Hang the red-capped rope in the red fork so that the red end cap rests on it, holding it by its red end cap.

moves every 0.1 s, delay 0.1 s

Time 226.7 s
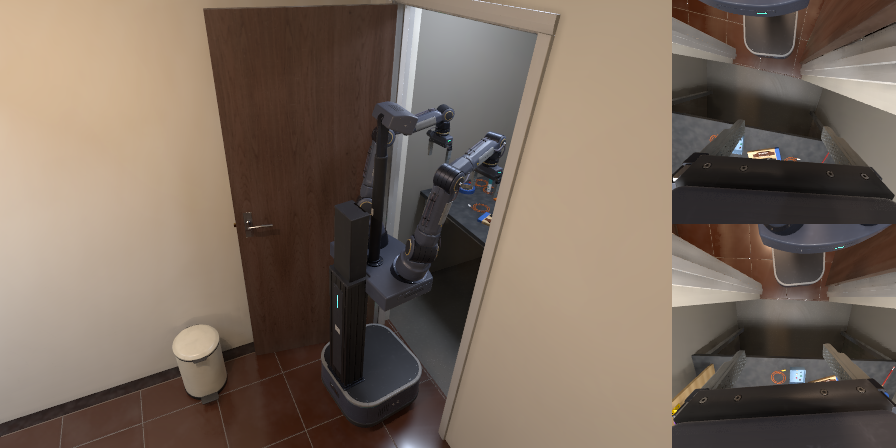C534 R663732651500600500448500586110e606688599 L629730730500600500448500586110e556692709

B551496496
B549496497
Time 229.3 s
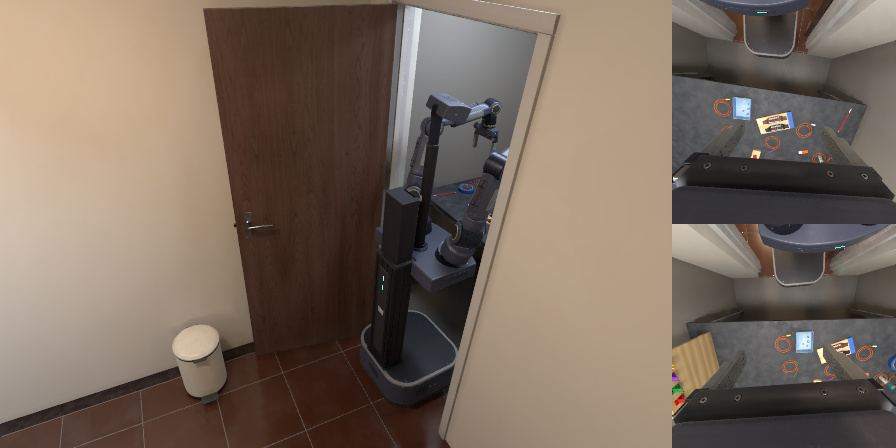C534 R719732672500600500454500589110e660688625 L691730753500600500454500589110e618692737

B553509453
B559510448
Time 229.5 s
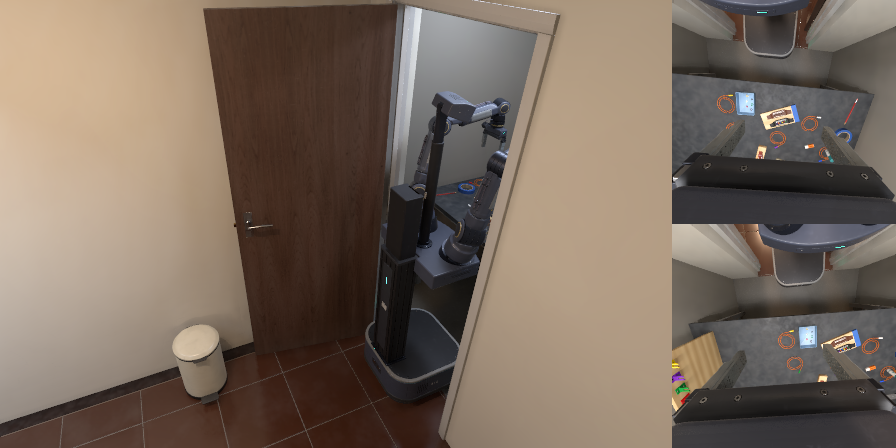C534 R727732672500600500460500591110e665688627 L704730754500600500460500591110e629692743

B563510444
B567510440
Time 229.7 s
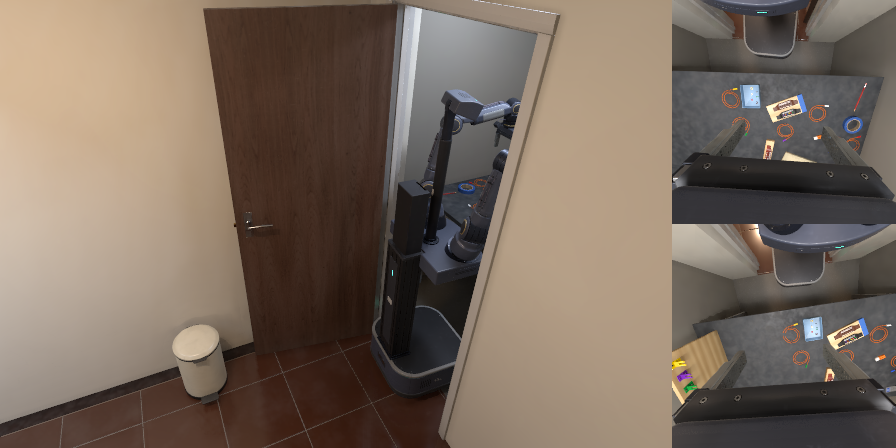C534 R738732671500600500467500594110e672688631 L720730754500600500467500594110e645692748

B569511437
B570511437
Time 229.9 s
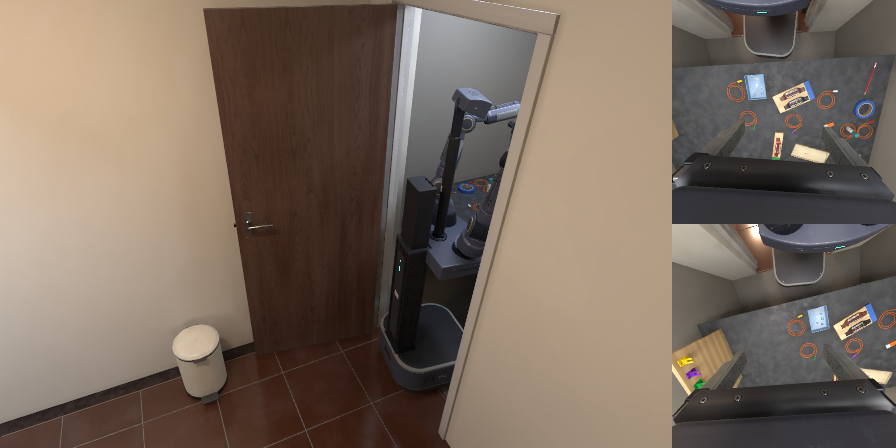C534 R749732668500600500475500597110e680688634 L739730753500600500475500597110e664692753

B568511440
B566510441
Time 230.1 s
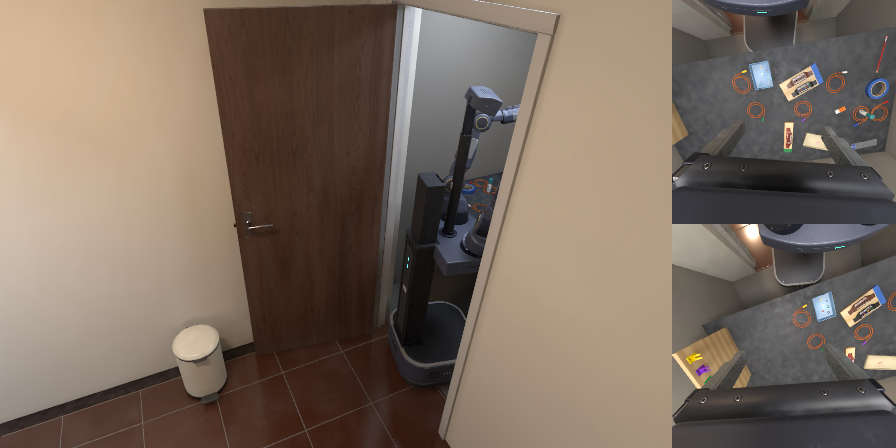C534 R761732664500600500484500599110e689688636 L759730749500600500484500599110e684692757

B562510444
B555509450
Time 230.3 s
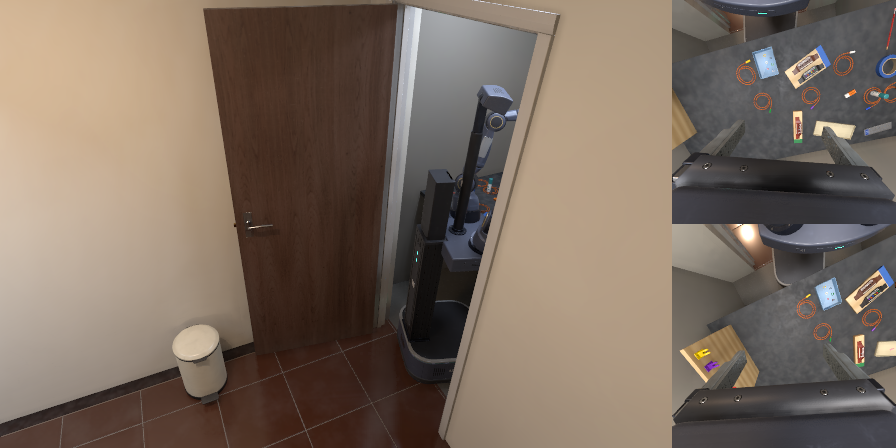C534 R772732659500600500493500600110e698688638 L778730744500600500493500600110e703692758

B550508456
B542507463
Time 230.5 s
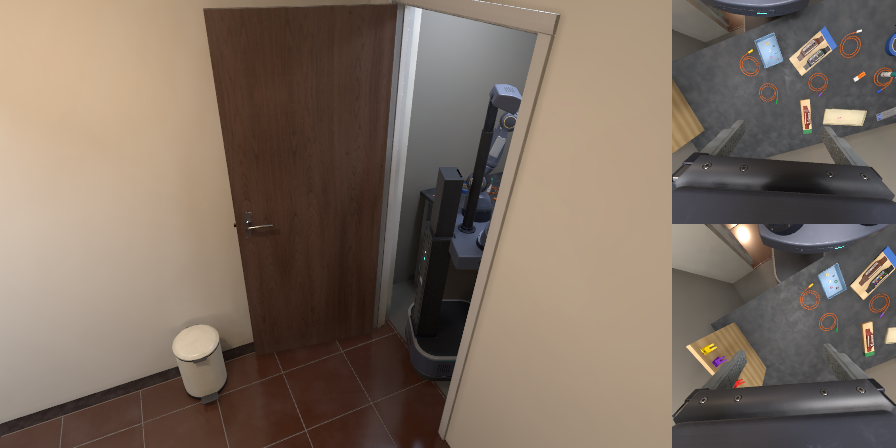C534 R781732654500600500501500600110e705688638 L793730738500600500500500600110e720692758

B533506470
B523505479
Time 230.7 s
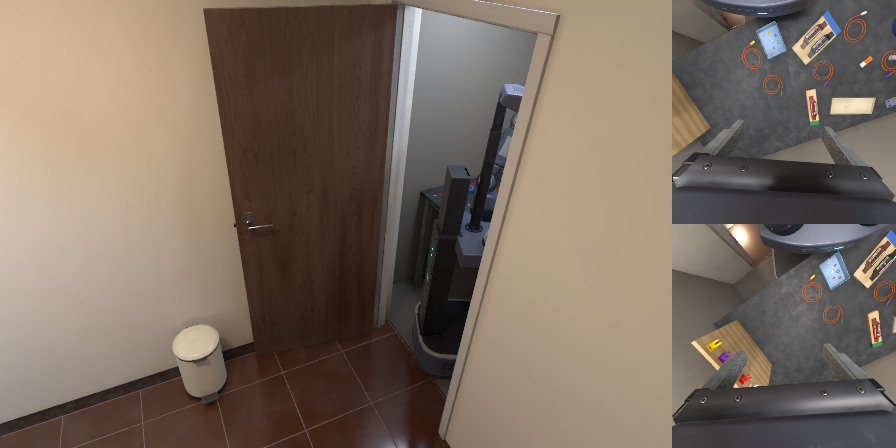C534 R788732650500600500506500600110e711688638 L804730733500600500506500600110e732692757

B512503489
hold
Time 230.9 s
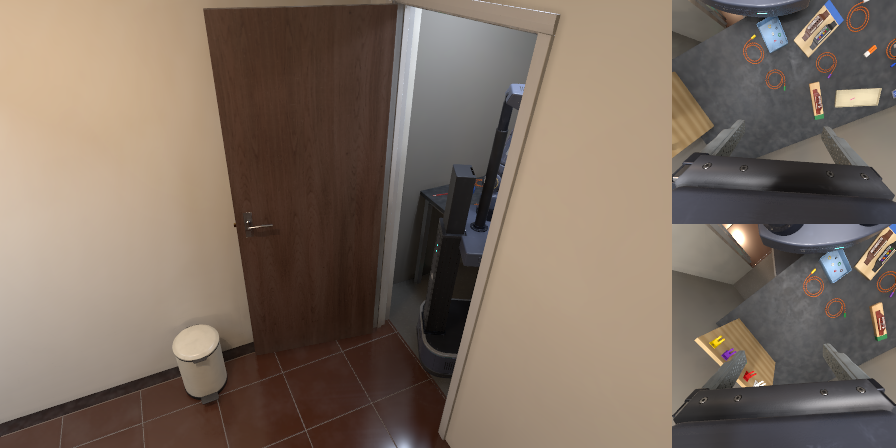C534 R792732647500600500510500600110e714688638 L811730730500600500510500600110e739692757

hold
hold
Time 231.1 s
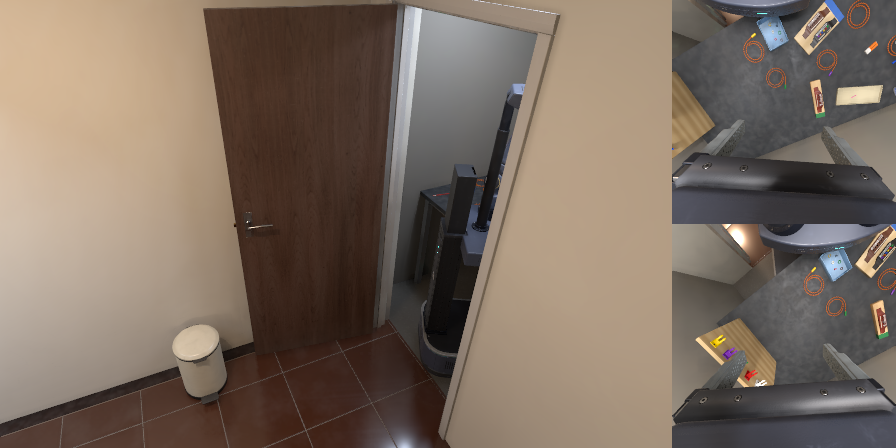C534 R792732647500600500510500599110e715688638 L812730729500600500510500599110e741692757

hold
hold
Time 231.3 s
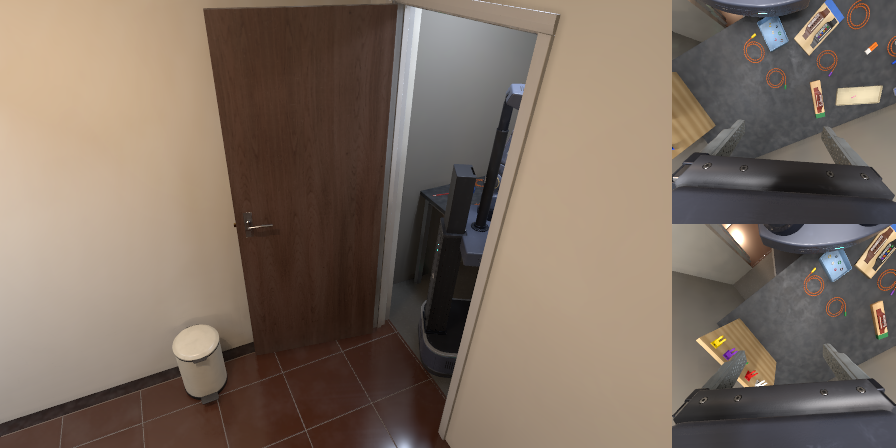C534 R791732647500600500510500599110e715688638 L811730729500600500510500599110e741692757

hold
hold
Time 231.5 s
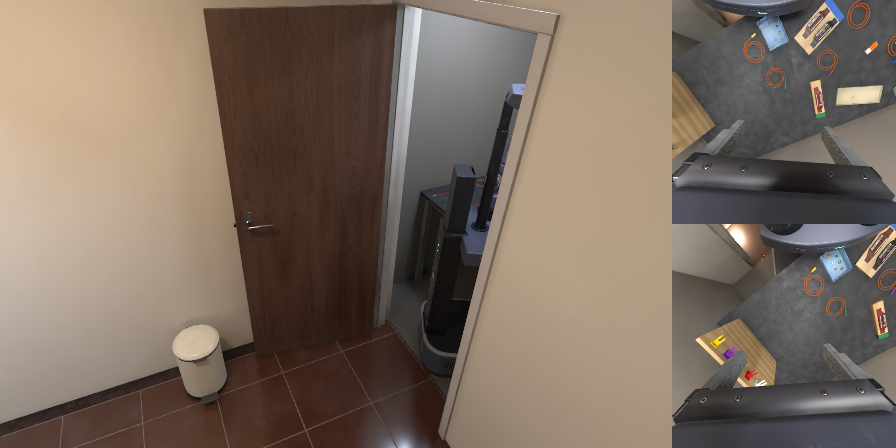C534 R792732647500600500510500599110e715688638 L812730729500600500510500599110e741692756

L498503509500498500489
L497507518501496500479
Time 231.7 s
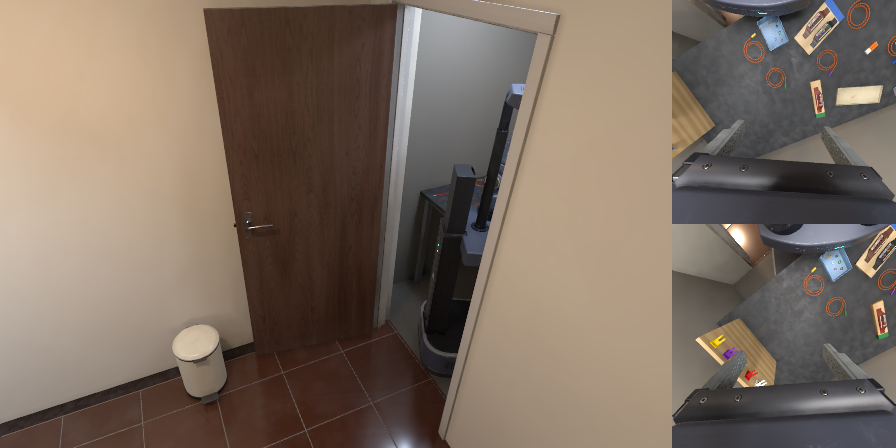C534 R792732647500600500510500599110e715688638 L812730729500600500510500599110e741692756

L495510528501494499500
L494512533501492499468
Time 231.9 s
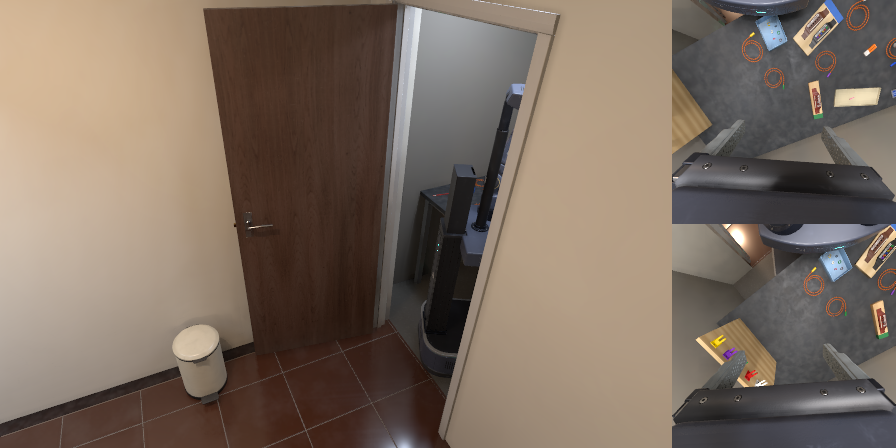C534 R792732647500600500510500599110e715688638 L812732733500600501507499600110e740692758

L492515541501490499500
L491518547501488499478
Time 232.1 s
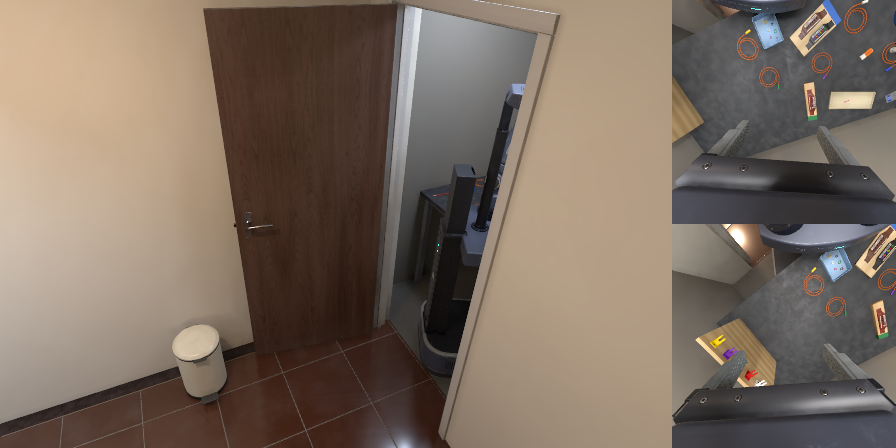C534 R792732647500600500510500599110e715688638 L811734740500600501502499600090e737691762

L489520550502487499500
L488520550502487499489
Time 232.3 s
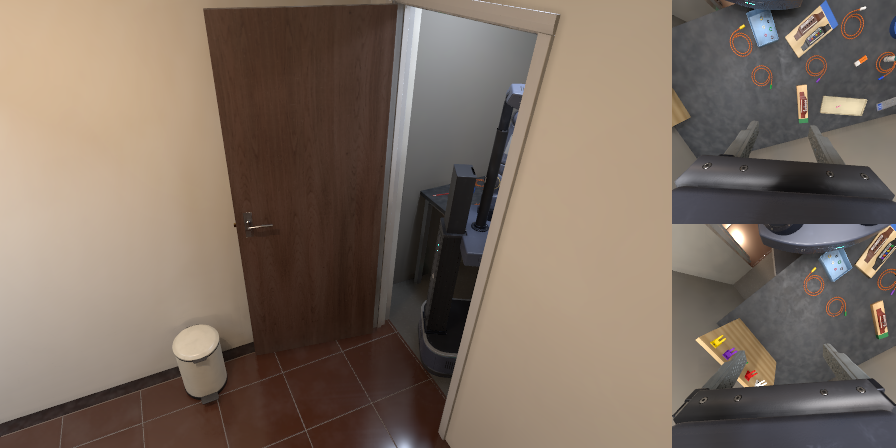C534 R792732647500600500510500599110e715688638 L809738750501600502493498600068e733691766

L486521551502486499500
L485521551502485499490
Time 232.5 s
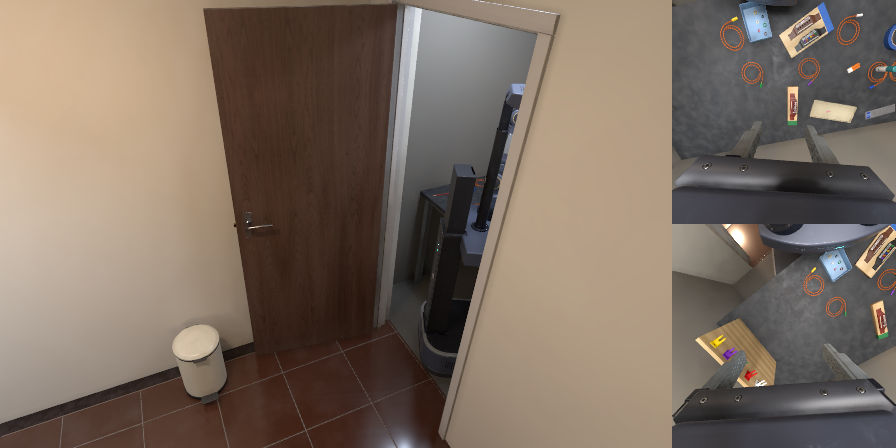C534 R792732647500600500510500599110e715688638 L807743760501600503484497599057e729691770

L484521549502484498500
L483521549503484498489
